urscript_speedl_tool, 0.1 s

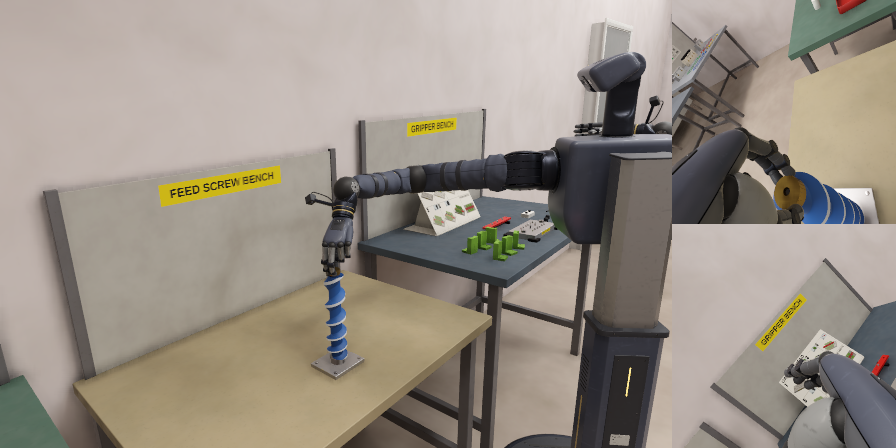R 849 137 1574, -99 6 13, 13 -5 99, 96, tips 15 -12 123, 21 106 124, 4 106 125, -13 107 122, -28 104 102. L -26 438 1136, -1 100 1, 28 -1 96, 27, tips 15 -26 124, 23 -67 125, 6 -68 125, -10 -41 58, -21 -40 52. Camera 731, -1 27 96, 100 4 0

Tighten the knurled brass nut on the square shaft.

speedl(in_tool([0.000, 0.000, 0.000, 0.00, 0.00, 0.00]), a=5) # right
rq_move(0) # right
set_thumb([0.000, 0.000, 0.000]) # right
set_index([0.000, 0.000, 0.000]) # right
set_middle([0.000, 0.000, 0.000]) # right
set_ring([0.000, 0.000, 0.000]) # right
set_little([0.000, 0.000, 0.000]) # right
speedl(in_tool([0.000, 0.003, 0.001, 0.00, -0.01, 1.49]), a=5) # left
rq_move(224) # left
set_thumb([0.000, 0.000, 0.000]) # left
set_index([0.000, 0.000, 0.000]) # left
set_middle([0.000, 0.000, 0.000]) # left
set_ring([0.001, -0.008, -0.010]) # left
set_little([-0.004, -0.011, -0.009]) # left
